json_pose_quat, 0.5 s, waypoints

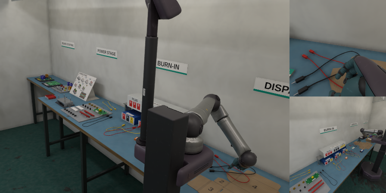R 498 -40 103, 3 57 -82, 100 -4 0, 16, tips 15 25 124, 15 68 125, 6 43 74, -10 40 66, -21 39 60. Base. Camera -736 -538 887, 66 69 -29, 74 -68 5
{"arm": {"position": [0.498, -0.040, 0.103], "rotation": [0.208, -0.689, -0.659, -0.218], "gripper": 0.016, "thumb": [0.015, 0.025, 0.124], "index": [0.015, 0.068, 0.125], "middle": [0.006, 0.043, 0.074], "ring": [-0.010, 0.040, 0.066], "little": [-0.021, 0.039, 0.060]}, "base": [0.000, 0.000, 0.000]}

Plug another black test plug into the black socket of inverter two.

{"arm": {"position": [0.545, 0.048, 0.097], "rotation": [0.268, -0.439, -0.846, -0.141], "gripper": 0.015, "little": [-0.021, 0.040, 0.060]}, "base": [-0.001, 0.000, 0.000]}
